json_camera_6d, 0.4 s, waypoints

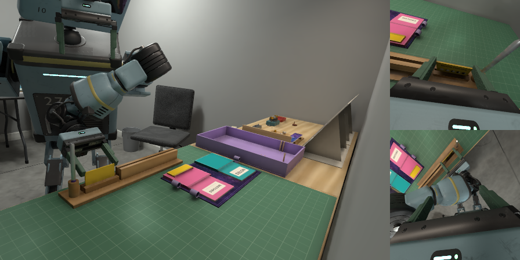R -281 -206 613, -10 96 28, -92 2 -39, 110. L -260 96 628, 65 66 -36, -61 17 -77, 85. Base. Camera 359, 10 -96 -28
{"right": {"position": [-0.281, -0.206, 0.613], "rotation": [0.376, 0.292, -0.879, -0.922, 0.019, -0.388], "gripper": 0.110}, "left": {"position": [-0.260, 0.096, 0.628], "rotation": [0.452, -0.726, -0.518, -0.609, 0.174, -0.774], "gripper": 0.085}, "base": [0.000, 0.000, 0.000]}

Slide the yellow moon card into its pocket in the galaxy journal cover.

{"right": {"position": [-0.282, -0.205, 0.612], "rotation": [0.376, 0.293, -0.879, -0.922, 0.021, -0.388], "gripper": 0.110}, "left": {"position": [-0.233, 0.073, 0.623], "rotation": [0.454, -0.727, -0.515, -0.602, 0.176, -0.779], "gripper": 0.077}, "base": [0.000, 0.000, 0.000]}
